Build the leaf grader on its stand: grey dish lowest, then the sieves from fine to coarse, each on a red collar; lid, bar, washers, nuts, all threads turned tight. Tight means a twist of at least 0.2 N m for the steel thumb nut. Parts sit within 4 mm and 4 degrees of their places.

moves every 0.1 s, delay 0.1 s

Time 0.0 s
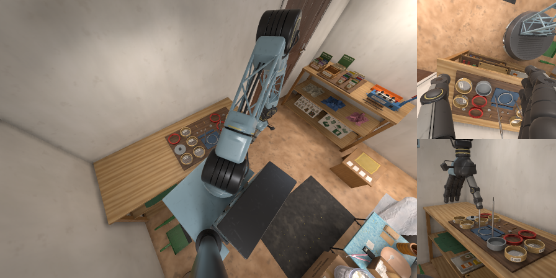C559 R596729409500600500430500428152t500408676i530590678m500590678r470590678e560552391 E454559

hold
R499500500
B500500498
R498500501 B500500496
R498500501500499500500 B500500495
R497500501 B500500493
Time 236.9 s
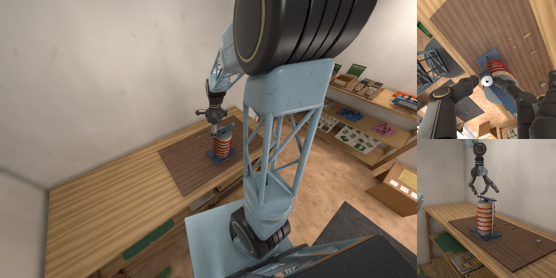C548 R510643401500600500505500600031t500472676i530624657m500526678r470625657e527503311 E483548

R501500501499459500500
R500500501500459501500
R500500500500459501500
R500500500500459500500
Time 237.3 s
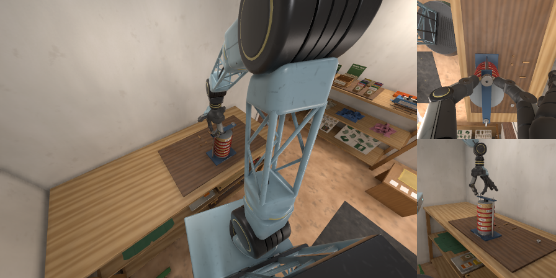C548 R510643402500600500439500579031t500472676i530624657m500526678r470625657e529503312 E483548

R500500500500459500500
R500500500500459500500
R501500500500459500500e500500501
R500500501500459500500
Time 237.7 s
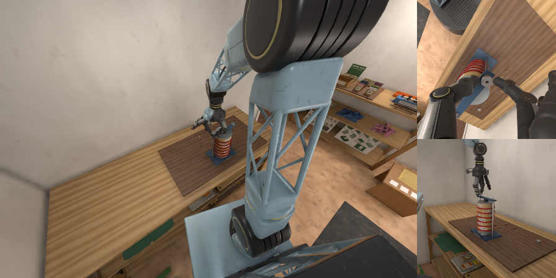C548 R510643402500600500407500536031t500472676i530624657m500526678r470625657e531503313 E483548

R499500501500459500500
R501500500500459500500
R500501500500459500500
R499501500500459500500
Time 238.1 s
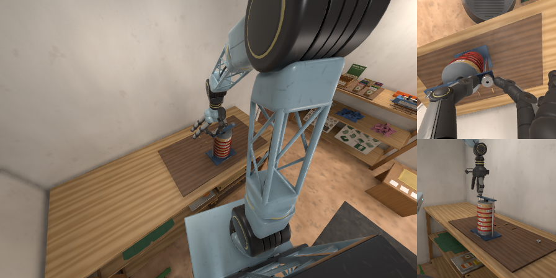C548 R510643402500600500406500467031t500472676i530624657m500526678r470625657e532503313 E483548

R500500501500459500500
R500500500500459500500
R499500500500459500500
R499500500500459500500
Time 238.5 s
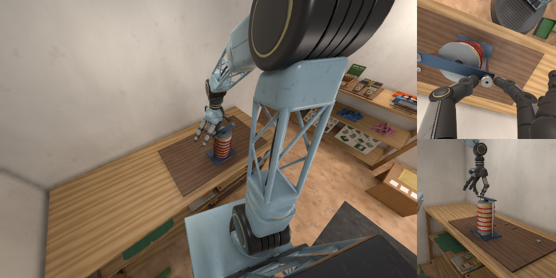C548 R510643402500600500437500423031t500472676i530624657m500526678r470625657e534503314 E483548

R500500500500458500500
R500500500500463500500
R500500500500478500500
R500500500500490500500
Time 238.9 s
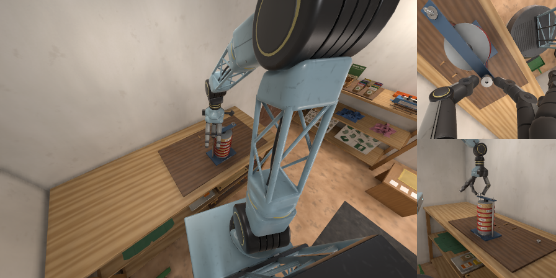C548 R510643402500600500496500400031t500472676i530624657m500526678r470625657e536503314 E483548

R500500500500495500500
R500500500500495500500
R500500500500495500500
R500500500500495500500
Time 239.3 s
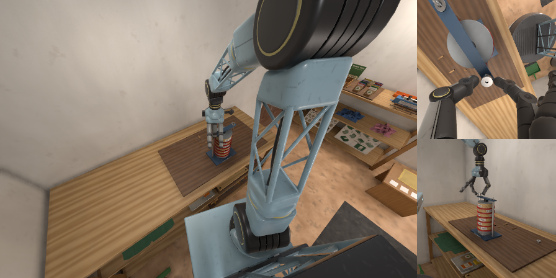C548 R510643402500600500504500400031t500472676i530624657m500526678r470625657e536503314 E483548

R500500500500495500500
R500500500500495500500
R500500499500495500500
R500500499500495500500
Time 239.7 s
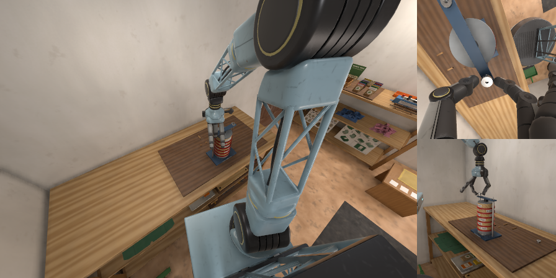C548 R510643402500600500513500401031t500472676i530624657m500526678r470625657e536503314 E483548

R500501500499495500500e506501503
R500501500499495500500e511501505
R501500501500495500500e514501504
R500499500500495500500e515501503
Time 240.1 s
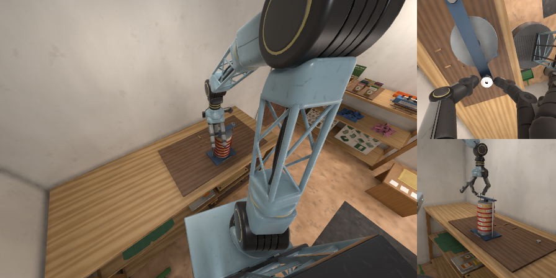C548 R510644402500600499521499402031t500472676i530624657m500526678r470625657e539504315 E483548

R500500499500495500500e515501504
R500501500500495501500e515501504
R500500500500495501500e515502504
R500500500500495500500e515502505
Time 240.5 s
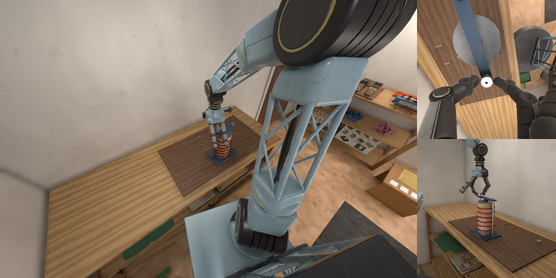C548 R510643402500600500528500404031t500472676i530624657m500526678r470625657e545504317 E483548

R500500500500495500500e515502505
R500500500500495500500e515502505
R501500500500494500500e518504506
R501501500500492500500e523505508
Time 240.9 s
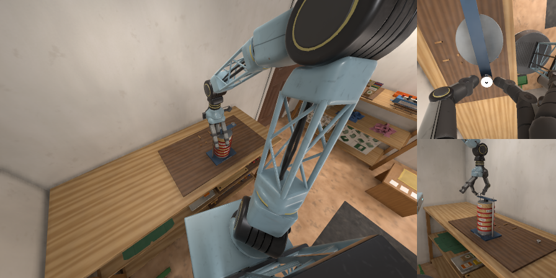C548 R510643402500600500536500407031t500472676i530624657m500526678r470625657e551505319 E483548

R500501500500490500500e527507510
R500500500500490501500e529508511
R500500500500490501500e529510511
R500501500500490500500e529511512
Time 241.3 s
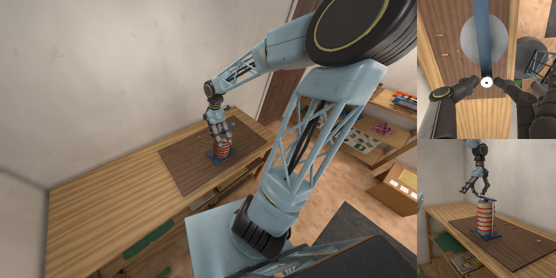C548 R510644402500600500549500413031t500472676i530624657m500526678r470625657e562508323 E483548

R500501500500491500500e525511511
R500500500
hold
hold
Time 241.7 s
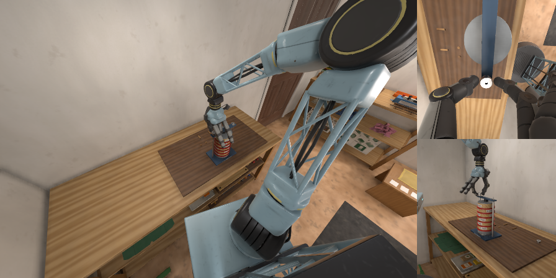C548 R510644402500600500558500418031t500472676i530624657m500526678r470625657e572512327 E483548

hold
R500500500500503500500t500502500m500498500e503501502
R500500500500506500500t500504500m500496500e505502502
R500500500500507500500
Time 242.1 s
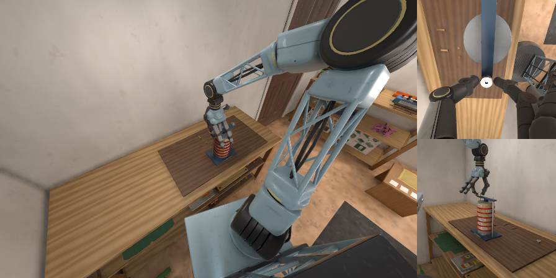C548 R510644402500600500555500417030t500472676i530624657m500525678r470625657e572512327 E483548

R500500500500507500500t500504500m500496500
R500499500500508500500t500499500m500501500
R500500500500509500500t500504499i500499502m500493498r500497502
R500500500500512500500t500508497i500496504m500486495r500494505
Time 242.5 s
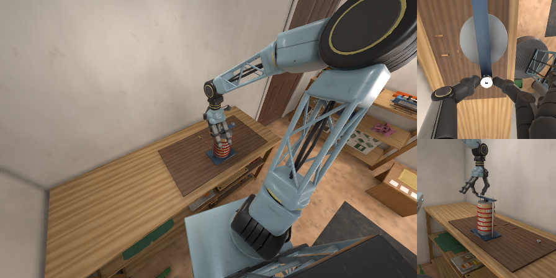C548 R510643402500600500545500411026t500475676i530624657m500524678r470625657e572511327 E483548

R500500500500517500500t500512496i500493506m500481493r500493506
R500499500500526500500i500493506m500483494r500492506
R500499500500534500500t500511497i500492506m500482494r500492506
R500499500500540500500i500492506r500492506
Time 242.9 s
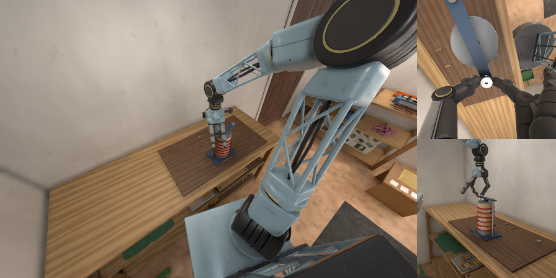C548 R510644402500600500521500402021t500477675i530619662m500521677r470618662e567510325 E483548

R500499500500545500500t500511496i500492506m500483494r500492505
R500499500500546500500i500492505r500492505
R500499500500546499500i500492505r500492505
R501499500500546499500i500492505r500492505
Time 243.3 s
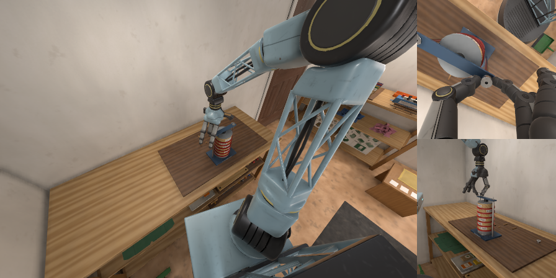C548 R510644402500600500449500414021t500477675i530608669m500521677r470607670e559507322 E483548

R501499500500545500500i500492505r500492505
R501499500500545500500
R501499500500544500500
R501499500500543500500
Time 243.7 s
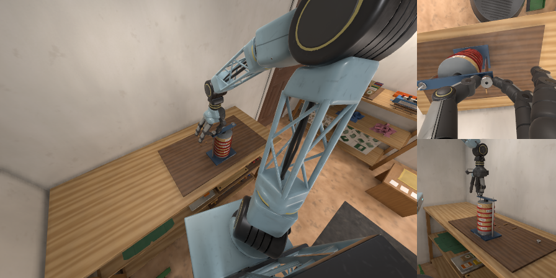C548 R510644402500600500406500466021t500477675i530600675m500521678r470599675e553505320 E483548

R501499500500543499500
R501499500500544499500
R501499499500544500500
R501499499500543500500
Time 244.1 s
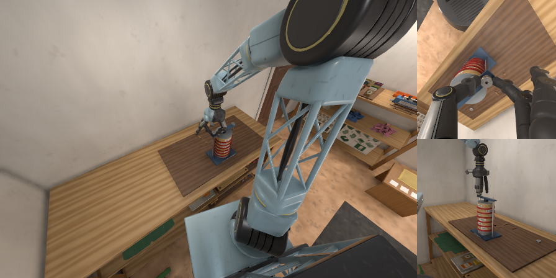C548 R510644402500600500405500530021t500477675i530599675m500521678r470598675e548505318 E483548

R501499499500543500500
R501499499500543499500e496499498
R501499499500544499500
R501499499500543500500
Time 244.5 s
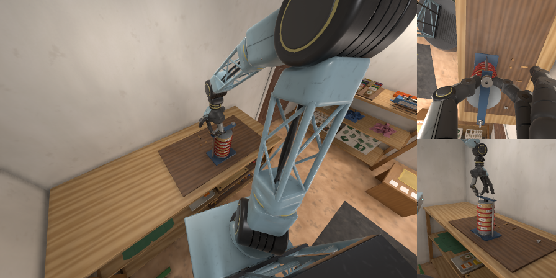C548 R510644402500600500443500582021t500477675i530599675m500522678r470598675e546504317 E483548

R501499499500542500500
R501499499500542500500
R501499499500542500500
R501499499500541500500
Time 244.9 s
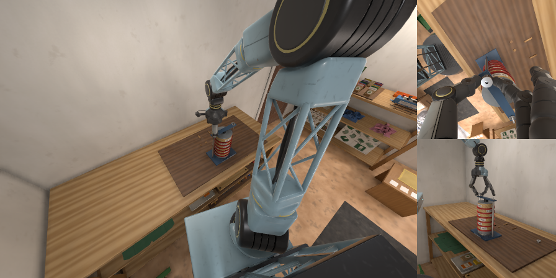C548 R510644402500600500504500600021t500477675i530599675m500521678r470598675e543504316 E483548

R500499499500541500500
R500499499499542500500
R500499499499542500500
R500499499500542499500
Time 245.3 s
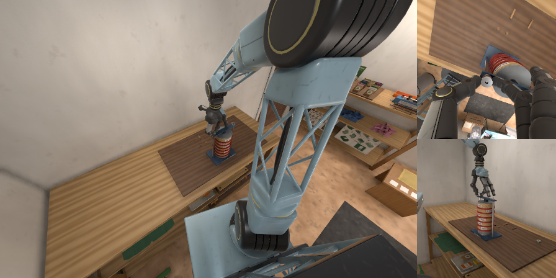C548 R510644402500600500556500583021t500477675i530599675m500521678r470598675e540504315 E483548

R500499499500541499500
R501499499500541500500
R501499499500542500500
R500499499500542500500
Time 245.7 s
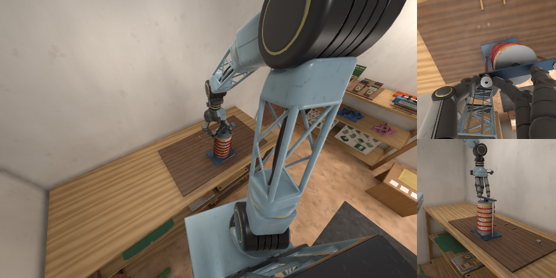C548 R510644402500600500596500526021t500477675i530599675m500521678r470598675e538504315 E483548

R500499500500541500500e499500500
R500499500500541500500
R500499500500542500500
R500498500500542500500
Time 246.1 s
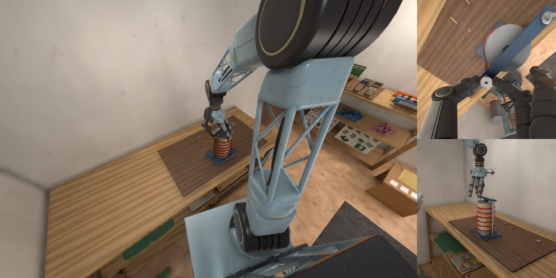C548 R510644402500600500593500464021t500477675i530599675m500521678r470598675e537504315 E483548

R500498500500539500500
R500499500500527500500
R500499500500515500500
R500498500500509500500
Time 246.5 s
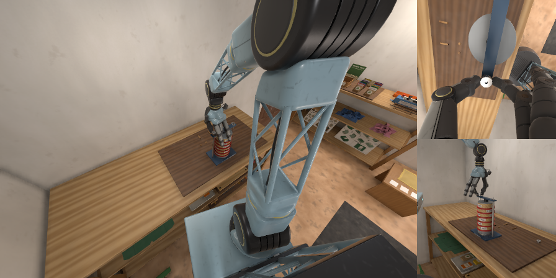C548 R510644402500600500566500425021t500477675i530599675m500521678r470598675e535504314 E483548

R500498500500509500500
R500499500500509500500
R501499500500509500500
R501498500500509500500
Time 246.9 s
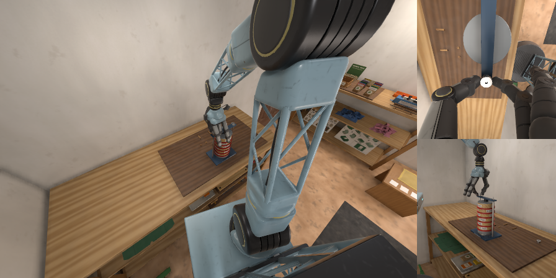C548 R510644402500600500555500416021t500477675i530599675m500521678r470598675e535504314 E483548

R500498500500509500500
R500499500500509500500
R500499500500509500500
R500499500500509500500e492500496
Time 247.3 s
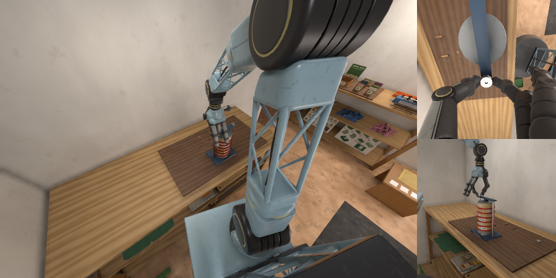C548 R510644402500600499543499410021t500477675i530599675m500521678r470598675e534504314 E483548

R501499500500508500500e486500495
R500499500500506500500e485500495
R500499500501505500500e486500495
R501498500501505500500e486500495
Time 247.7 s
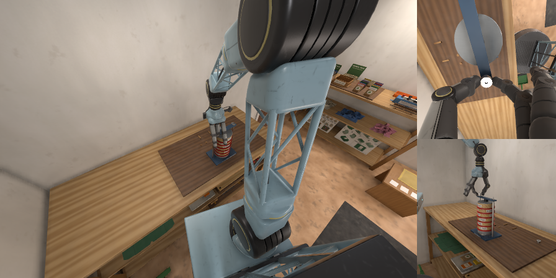C548 R510644402500600499533500406021t500477675i530599675m500521678r470598675e529504313 E483548

R500499500500505500500e485500496
R500499500500506500500e485501497
R501498500500506499500e486501496
R501499500500505499500e486502497
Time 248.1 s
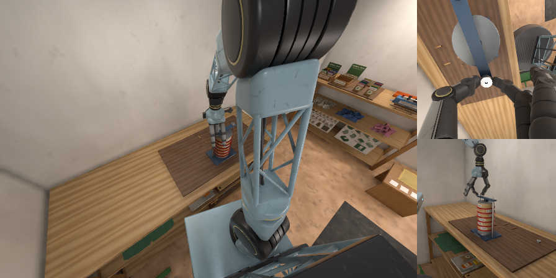C548 R510644402500600500525500403021t500476675i530599675m500521678r470598675e523504311 E483548

R500499500500505500500e486502496
R500498500500505500500e486502496
R500498500500505500500e486502496
R500498500500505500500e486502496
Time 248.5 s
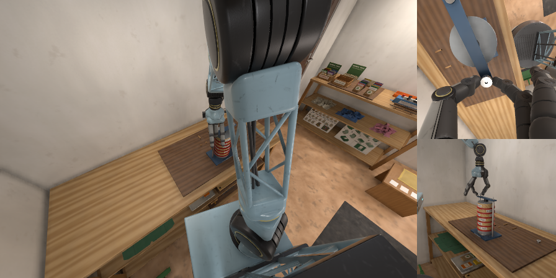C548 R510644402500600499517499402021t500477675i530599675m500521678r470598675e517505310 E483548

Re490501497
hold
R501498500501501500500
hold
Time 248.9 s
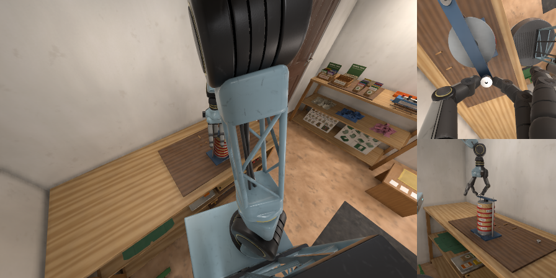C548 R510644402500600500514500401021t500477675i530599675m500521678r470598675e512506309 E483548

R500498500500500500500
hold
Rt500510497m500484494
R500498500500495500500t500504499m500493498
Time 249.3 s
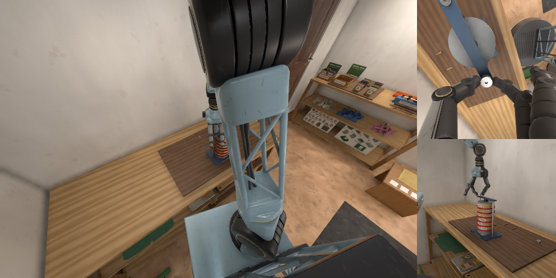C548 R510644402500600500513500401021t500477675i530599675m500521678r470598675e513506309 E483548

R500498500500487500500t500499500m500501500
R500497500500477500500
R500497500500468500500
R500499499500462500500t500499499m500500499
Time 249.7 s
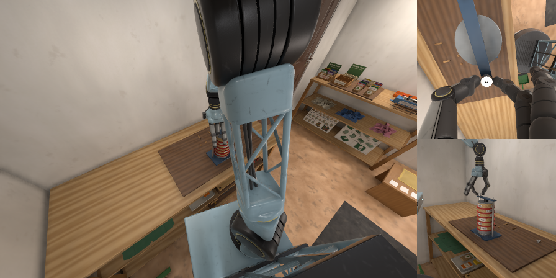C548 R510643402500600500538500407025t500475676i530599675m500523678r470598675e514505309 E483548

R500500499500459500500t500498500m500501500
R500500499500458500500t500497500m500502500
R501500500500457500500m500502500
R501500500500457500500t500499500
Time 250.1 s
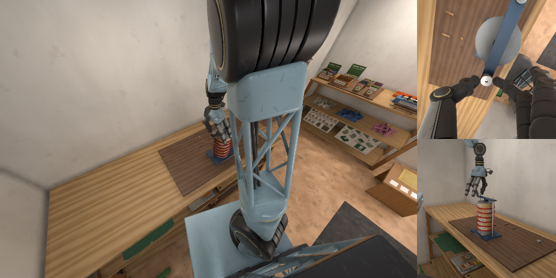C548 R510643402500600500580500440027t500474675i530599675m500524678r470598675e518504310 E483548

R500500500500458501500i500512492m500502500r500513492
R500500499500458501500t500499500i500519488r500516490
R500500499500457500500i500519487r500516490
R500500500500457500500i500514490r500515489
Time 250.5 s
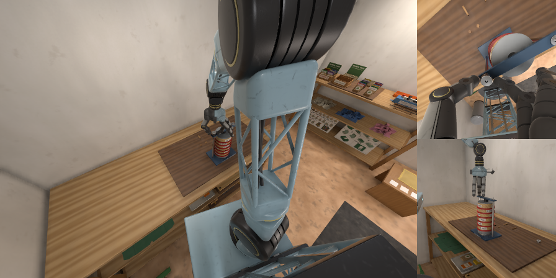C548 R510643402500600500600500509031t500472675i530613667m500526678r470610668e522504310 E483548

R500500500500457500500r500511491
R501500500500457500500i500508493r500508493
R501499499500458500500i500505496r500505496
R500499500500458500500i500504496
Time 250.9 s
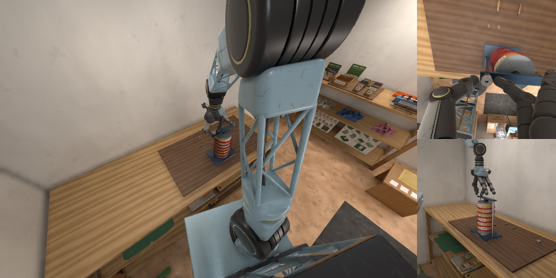C548 R510643401500600500579500562031t500472675i530621661m500526678r470622659e524504311 E483548

R500500500500457500500
R501500500499457500500
R501500500499458500500
R500500501500458500500
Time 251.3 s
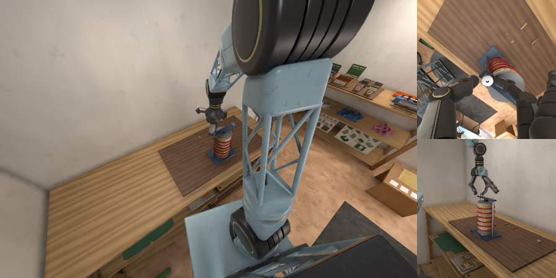C548 R510643401500600500518500598031t500472675i530624657m500526678r470625657e527503311 E483548

R500500500500457500500
R501500500500458500500
R501500500500459501500
R500500500500459501500
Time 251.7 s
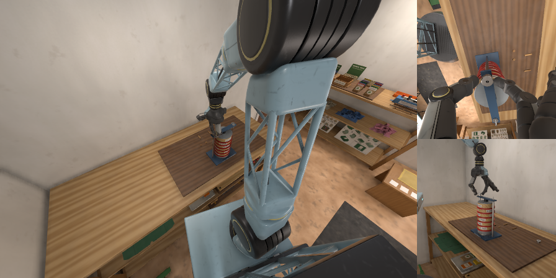C548 R510643402500600500455500589031t500472675i530625657m500526678r470625657e529503312 E483548

R500500500500459500500
R500500501500459500500
R500500501500459500500
R500500501500458500500
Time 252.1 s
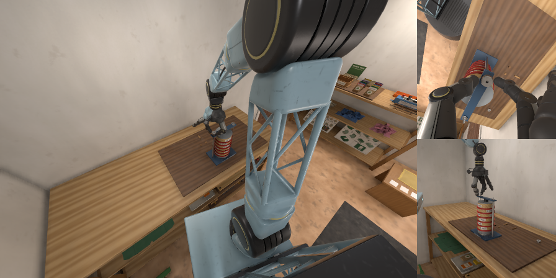C548 R510643402500600500411500546031t500472675i530625657m500526678r470625657e531503312 E483548

R500500500500457500500
R500500500500457500500
R500500500500458500500
R500500500500458500500
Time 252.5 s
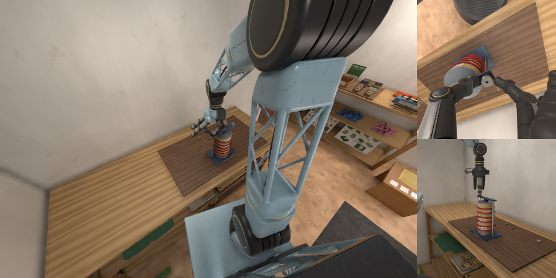C548 R510643402500600500401500483031t500472675i530625657m500526678r470625657e533503313 E483548

R500500501500457500500e500501501
R500500500500457500500
R499500500500457500500
R500500500500458500500
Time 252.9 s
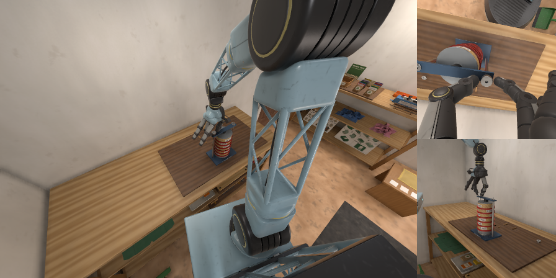C548 R510643402500600500426500432031t500472675i530625657m500526678r470625657e534503313 E483548

R499500500500458500500
R499500500500457500500
R500500500500465500500
R500500500500481500500
